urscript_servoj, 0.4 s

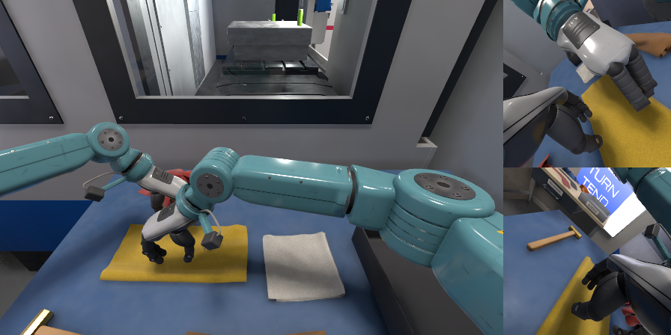R joints 95 1 -88 78 89 -54 -12, 478 154 56, 0 -1 -100, 5 100 -1, 38, tips 15 20 125, 21 73 126, 4 73 126. L joints 99 41 -93 78 119 -62 -59, 578 168 54, 0 0 -100, -7 100 0, 38, tips 16 -20 124, 21 -73 125, 4 -73 125. Torso joints 199. Base. Head 0 36. Camera 203 0 468, 81 0 -58, 0 -100 0
servoj([1.6619, 0.0099, -1.5392, 1.3640, 1.5571, -0.9464, -0.2149]) # right
rq_move(153) # right
set_thumb([0.015, 0.020, 0.125]) # right
set_index([0.021, 0.073, 0.126]) # right
set_middle([0.004, 0.073, 0.126]) # right
servoj([1.7338, 0.7127, -1.6192, 1.3542, 2.0829, -1.0819, -1.0236]) # left
rq_move(154) # left
set_thumb([0.016, -0.020, 0.124]) # left
set_index([0.021, -0.073, 0.125]) # left
set_middle([0.004, -0.073, 0.125]) # left
set_torso([0.199])
set_base([0.000, 0.000, 0.0000])
set_head([-0.0010, 0.6212])

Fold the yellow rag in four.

servoj([1.6491, -0.0116, -1.5312, 1.3411, 1.5763, -0.9531, -0.2691]) # right
set_thumb([0.015, 0.019, 0.125]) # right
set_index([0.021, 0.074, 0.126]) # right
set_middle([0.004, 0.074, 0.125]) # right
servoj([1.7197, 0.6803, -1.6034, 1.3163, 2.0966, -1.1218, -1.0939]) # left
set_thumb([0.015, -0.020, 0.124]) # left
